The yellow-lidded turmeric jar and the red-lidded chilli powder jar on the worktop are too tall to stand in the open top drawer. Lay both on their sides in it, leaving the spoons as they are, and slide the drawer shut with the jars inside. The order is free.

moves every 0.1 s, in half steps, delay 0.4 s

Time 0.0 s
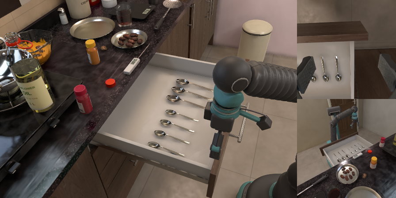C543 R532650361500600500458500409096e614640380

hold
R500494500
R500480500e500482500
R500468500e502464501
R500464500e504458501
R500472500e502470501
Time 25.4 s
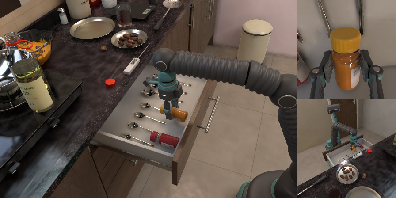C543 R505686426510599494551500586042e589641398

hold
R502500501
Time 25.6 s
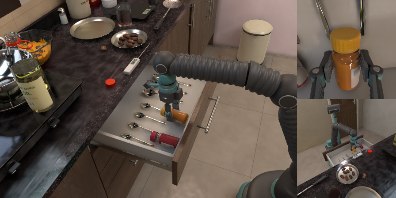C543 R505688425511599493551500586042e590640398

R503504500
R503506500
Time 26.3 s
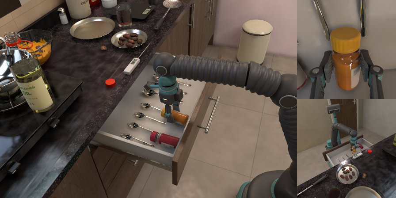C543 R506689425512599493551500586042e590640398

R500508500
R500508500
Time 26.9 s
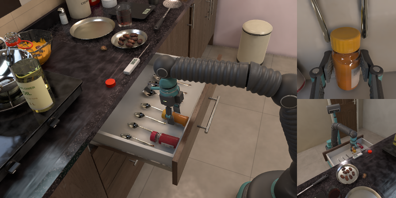C543 R506691425512599493551500586042e591640398

hold
hold
R500500500500500500517
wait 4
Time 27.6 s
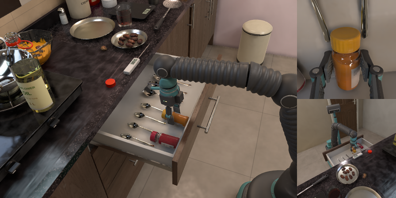C543 R506691425512599493551500586042e591640398

hold
hold
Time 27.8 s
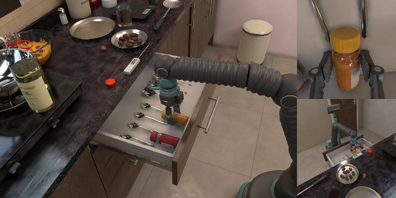C543 R506691425512599493551500586050e591640398

hold
hold
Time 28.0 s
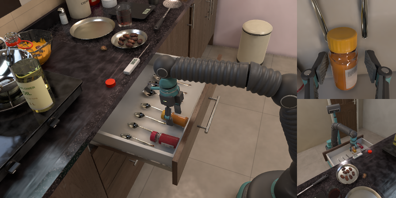C543 R506691425512599493551500586059e591640398

hold
hold
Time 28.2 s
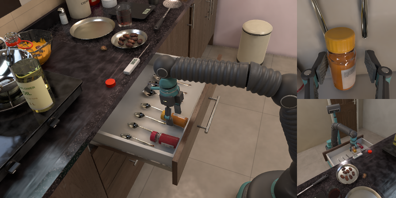C543 R506691425512599493551500586059e591640398

hold
R500494500
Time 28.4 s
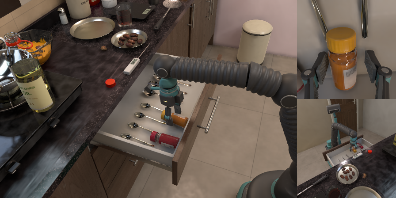C543 R506691425512599493551500586059e591640398

R499486502
R499470502500500503500
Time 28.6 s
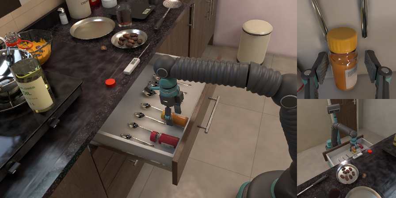C543 R506691425512599493551500586059e591640398

R500454500503500507500
R508434496506498512500
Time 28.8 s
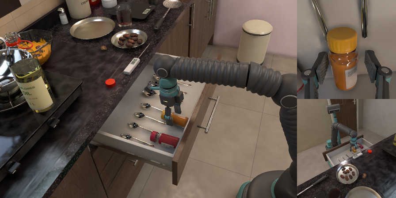C543 R506691425512599493551500586059e591640398

R513422492508498516460
R523414485512496518460
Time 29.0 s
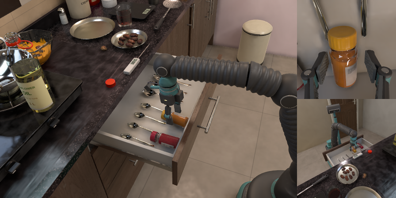C543 R506689425511599493551500586059e590640398

R532416479512496521460
R548424468513496524500
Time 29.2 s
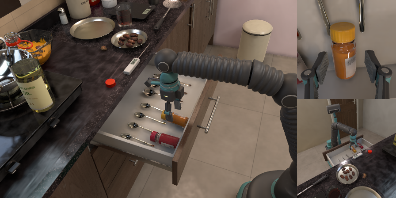C543 R506684425508600495551500586059e591640397

R558440460513496524500
R567460454513496524460
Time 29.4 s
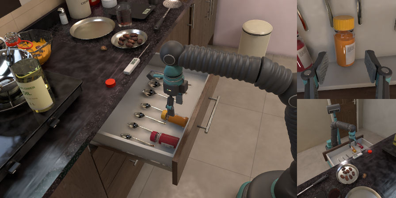C543 R508675424502600498550501587059e595638396

R571484452511496523470
R570510454511496523500
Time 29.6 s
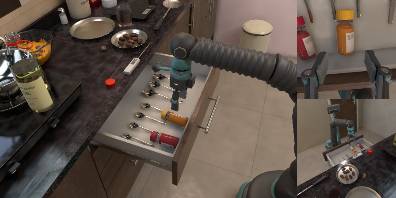C543 R512666421494600503548500588055e602636393

R560532457511496523500
R543550467509496521500
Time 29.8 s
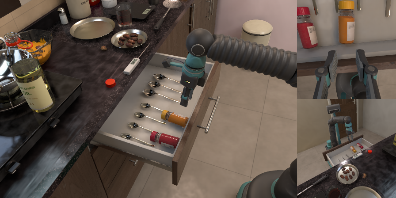C543 R518660417485599508547500588020e613633389

R528560478509496519500
R509558491508496516500
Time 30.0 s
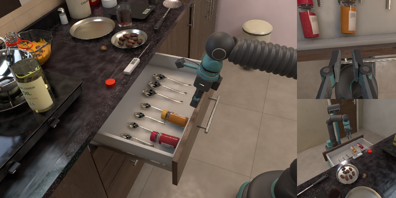C543 R526660411477597512546500589015e626631385

R493546500507498515500
R476532510505500513500
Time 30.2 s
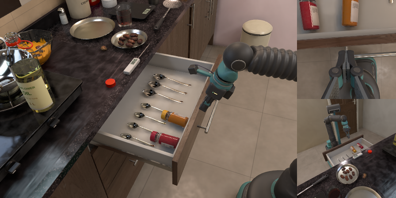C543 R532664407468594515544500590000e640632382

R464520516505500513500
R449512523508502516500
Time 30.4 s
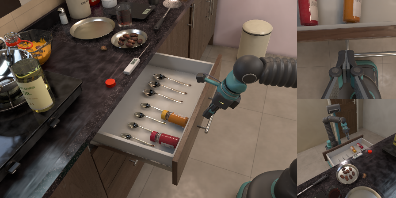C543 R534671405462591518543500590000e649633381

R435508530512506518500
R417508537514508522500
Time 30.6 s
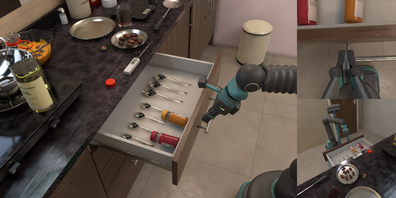C543 R533675406457588520542500591000e652634381

R409504541516510526500
R404502542516512529500
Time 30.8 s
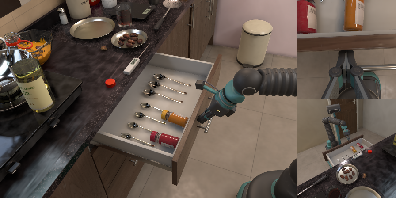C543 R529677407453586522543501590000e652634381

R403504544516512529500
R400504547518512530500
